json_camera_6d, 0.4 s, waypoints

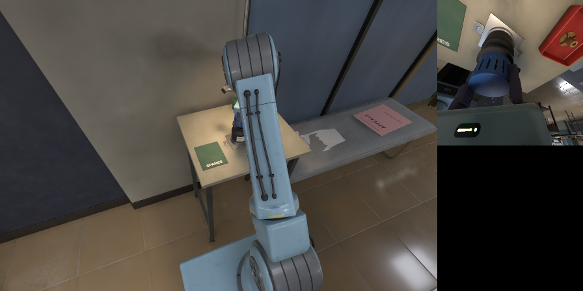R 102 -131 855, 0 67 75, 37 -69 62, 56. Base. Camera 680, 0 -67 -75
{"arm": {"position": [0.102, -0.131, 0.855], "rotation": [-0.929, -0.277, 0.246, 0.371, -0.692, 0.619], "gripper": 0.056}, "base": [0.000, 0.000, 0.000]}

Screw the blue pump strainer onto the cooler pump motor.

{"arm": {"position": [0.120, -0.117, 0.844], "rotation": [-0.267, -0.717, 0.644, 0.964, -0.204, 0.173], "gripper": 0.046}, "base": [0.000, 0.000, 0.000]}
